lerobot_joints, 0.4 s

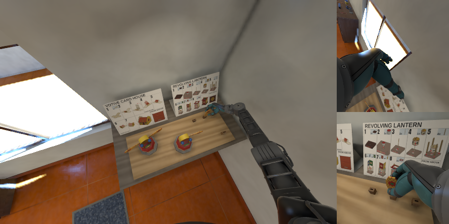R joints 31 35 -26 37 102 -55 -43, 577 -387 120, -11 56 -82, 98 19 -1, 19, tips 15 30 124, 24 64 125, 6 65 125, -10 40 66. L joints 31 109 17 135 -90 89 -32, 406 346 780, 77 -34 -54, -20 -93 31, 96, tips 15 12 123, 21 -106 124, 4 -106 125, -13 -107 122. Torso joints 564. Base. Head -9 63. Camera 222 -9 928, 45 -7 -89, -15 -99 0
{"right_j1.pos": 30.8, "right_j2.pos": 34.9, "right_j3.pos": -25.6, "right_j4.pos": 37.3, "right_j5.pos": 102.0, "right_j6.pos": -54.8, "right_j7.pos": -43.1, "right_grip.pos": 20, "right_thumb_x.pos": 14.8, "right_thumb_y.pos": 29.8, "right_thumb_z.pos": 124.4, "right_index_x.pos": 23.9, "right_index_y.pos": 63.7, "right_index_z.pos": 125.4, "right_middle_x.pos": 6.3, "right_middle_y.pos": 64.5, "right_middle_z.pos": 125.2, "right_ring_x.pos": -9.9, "right_ring_y.pos": 40.2, "right_ring_z.pos": 66.0, "left_j1.pos": 31.4, "left_j2.pos": 108.9, "left_j3.pos": 16.9, "left_j4.pos": 134.8, "left_j5.pos": -89.6, "left_j6.pos": 88.5, "left_j7.pos": -31.7, "left_grip.pos": 100, "left_thumb_x.pos": 15.0, "left_thumb_y.pos": 12.0, "left_thumb_z.pos": 123.1, "left_index_x.pos": 21.1, "left_index_y.pos": -105.6, "left_index_z.pos": 124.2, "left_middle_x.pos": 4.0, "left_middle_y.pos": -106.2, "left_middle_z.pos": 125.3, "left_ring_x.pos": -12.6, "left_ring_y.pos": -106.9, "left_ring_z.pos": 121.5, "t1.pos": 563.7, "forward.pos": 0.0, "left.pos": 0.0, "turn_left.pos": 0.0, "pan.pos": -8.5, "tilt.pos": 63.1}

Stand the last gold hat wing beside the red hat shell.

{"right_j1.pos": 30.8, "right_j2.pos": 34.9, "right_j3.pos": -25.6, "right_j4.pos": 37.3, "right_j5.pos": 101.9, "right_j6.pos": -54.8, "right_j7.pos": -43.1, "right_grip.pos": 8, "right_thumb_x.pos": 14.8, "right_thumb_y.pos": 36.7, "right_thumb_z.pos": 124.4, "right_index_x.pos": 24.0, "right_index_y.pos": 56.7, "right_index_z.pos": 125.5, "right_middle_x.pos": 6.3, "right_middle_y.pos": 57.4, "right_middle_z.pos": 125.3, "right_ring_x.pos": -9.9, "right_ring_y.pos": 40.2, "right_ring_z.pos": 65.8, "left_j1.pos": 31.4, "left_j2.pos": 108.9, "left_j3.pos": 16.9, "left_j4.pos": 134.8, "left_j5.pos": -89.6, "left_j6.pos": 88.5, "left_j7.pos": -31.7, "left_grip.pos": 100, "left_thumb_x.pos": 15.0, "left_thumb_y.pos": 11.9, "left_thumb_z.pos": 123.1, "left_index_x.pos": 21.1, "left_index_y.pos": -105.6, "left_index_z.pos": 124.2, "left_middle_x.pos": 4.0, "left_middle_y.pos": -106.2, "left_middle_z.pos": 125.3, "left_ring_x.pos": -12.6, "left_ring_y.pos": -106.9, "left_ring_z.pos": 121.5, "t1.pos": 563.7, "forward.pos": -0.1, "left.pos": 0.2, "turn_left.pos": 0.0, "pan.pos": -8.4, "tilt.pos": 63.0}
